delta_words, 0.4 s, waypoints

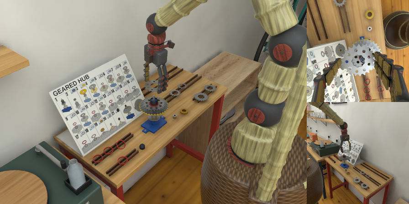R 0 702 1067, -4 100 7, 65 7 -75, 86. Base. Camera 919, 0 60 80, 100 1 0

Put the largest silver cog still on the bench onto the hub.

R left 2 down 22 near 24 tipnear 1 close 12 B500500500
